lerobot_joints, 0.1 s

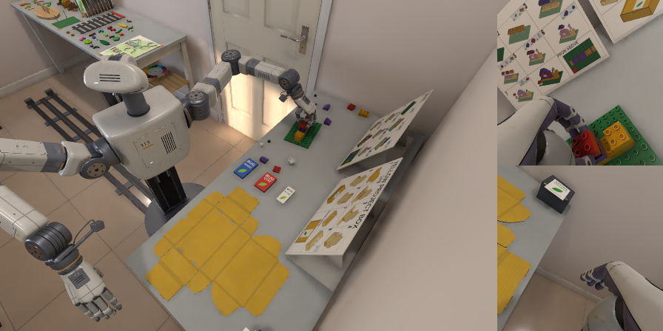R joints 0 136 -12 124 102 -25 38, 463 -377 130, 0 0 -100, 100 0 0, 96, tips 15 -12 123, 21 106 124, 4 106 125, -13 107 122, -28 104 102. L joints 87 120 -83 110 86 -57 12, 337 619 78, 1 -1 -100, -94 -33 -1, 26, tips 14 -25 124, 24 -65 125, 6 -66 125, -10 -43 56, -22 -42 51. Torso joints 499. Base. Camera 882 -186 930, -48 40 -78, 66 75 -2
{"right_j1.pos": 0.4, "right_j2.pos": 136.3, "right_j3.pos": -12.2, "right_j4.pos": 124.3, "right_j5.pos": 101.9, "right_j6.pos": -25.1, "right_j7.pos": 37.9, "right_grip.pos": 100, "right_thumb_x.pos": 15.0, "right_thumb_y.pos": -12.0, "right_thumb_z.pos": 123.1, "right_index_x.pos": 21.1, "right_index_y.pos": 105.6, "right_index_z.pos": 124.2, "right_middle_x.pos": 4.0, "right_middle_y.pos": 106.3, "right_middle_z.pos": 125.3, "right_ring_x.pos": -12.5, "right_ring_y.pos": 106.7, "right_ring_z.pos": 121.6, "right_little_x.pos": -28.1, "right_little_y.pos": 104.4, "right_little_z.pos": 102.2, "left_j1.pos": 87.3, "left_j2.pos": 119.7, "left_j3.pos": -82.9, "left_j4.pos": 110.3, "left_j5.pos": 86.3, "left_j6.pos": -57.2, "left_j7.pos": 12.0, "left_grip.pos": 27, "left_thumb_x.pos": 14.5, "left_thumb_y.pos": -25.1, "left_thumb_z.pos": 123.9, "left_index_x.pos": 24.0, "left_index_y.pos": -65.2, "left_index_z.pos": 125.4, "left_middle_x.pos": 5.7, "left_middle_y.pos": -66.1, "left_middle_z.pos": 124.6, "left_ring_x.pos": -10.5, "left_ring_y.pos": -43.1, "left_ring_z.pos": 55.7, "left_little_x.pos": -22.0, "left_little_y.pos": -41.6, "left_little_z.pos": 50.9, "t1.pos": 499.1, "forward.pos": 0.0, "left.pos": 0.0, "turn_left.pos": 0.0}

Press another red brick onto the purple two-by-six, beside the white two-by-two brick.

{"right_j1.pos": 0.4, "right_j2.pos": 136.3, "right_j3.pos": -12.2, "right_j4.pos": 124.3, "right_j5.pos": 101.9, "right_j6.pos": -25.1, "right_j7.pos": 38.0, "right_grip.pos": 100, "right_thumb_x.pos": 14.9, "right_thumb_y.pos": -12.0, "right_thumb_z.pos": 123.1, "right_index_x.pos": 21.1, "right_index_y.pos": 105.6, "right_index_z.pos": 124.3, "right_middle_x.pos": 3.9, "right_middle_y.pos": 106.3, "right_middle_z.pos": 125.3, "right_ring_x.pos": -12.6, "right_ring_y.pos": 106.7, "right_ring_z.pos": 121.6, "right_little_x.pos": -28.1, "right_little_y.pos": 104.3, "right_little_z.pos": 102.2, "left_j1.pos": 87.2, "left_j2.pos": 119.7, "left_j3.pos": -83.9, "left_j4.pos": 109.7, "left_j5.pos": 86.3, "left_j6.pos": -56.1, "left_j7.pos": 13.2, "left_grip.pos": 11, "left_thumb_x.pos": 18.3, "left_thumb_y.pos": -58.2, "left_thumb_z.pos": 111.3, "left_index_x.pos": 21.5, "left_index_y.pos": -47.7, "left_index_z.pos": 119.4, "left_middle_x.pos": 5.2, "left_middle_y.pos": -52.5, "left_middle_z.pos": 119.2, "left_ring_x.pos": -10.7, "left_ring_y.pos": -43.4, "left_ring_z.pos": 55.6, "left_little_x.pos": -21.6, "left_little_y.pos": -41.6, "left_little_z.pos": 50.8, "t1.pos": 499.1, "forward.pos": 0.0, "left.pos": 0.0, "turn_left.pos": 0.0}
